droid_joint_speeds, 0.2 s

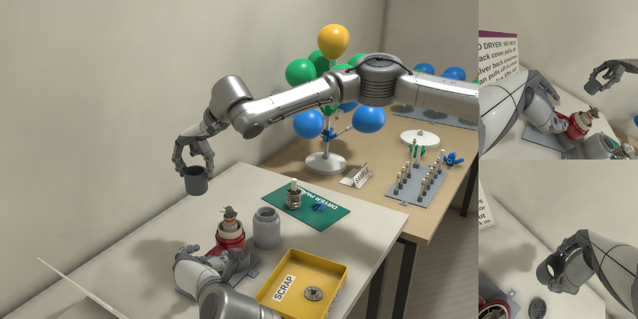R joints 93 27 -83 71 66 -62 62, 813 33 218, -1 0 -100, 98 18 -1, 50, tips 13 17 134, 26 83 135, 6 82 135, -11 46 61. L joints 17 52 -33 119 16 -27 115, 644 188 151, 32 -89 -34, -94 -34 0, 30, tips 13 -19 134, 16 -82 135, 7 -47 81, -11 -43 72. Torso joints 690. Base. Camera 157 702 735, 54 -70 -46, -80 -59 -4

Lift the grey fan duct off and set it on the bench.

[-0.24, -0.28, -0.16, -0.44, -0.23, 0.16, 0.24, 0.66, 0.000, 0.000, 0.000, 0.000, 0.000, 0.000, 0.000, 0.000, 0.000, 0.000, 0.000, 0.000, 0.00, 0.00, 0.00, 0.00, 0.00, 0.00, 0.00, 0.71, 0.000, 0.000, 0.000, 0.000, 0.000, 0.000, 0.000, 0.000, 0.000, 0.000, 0.000, 0.000, 0.001, 0.000, 0.000, 0.00]
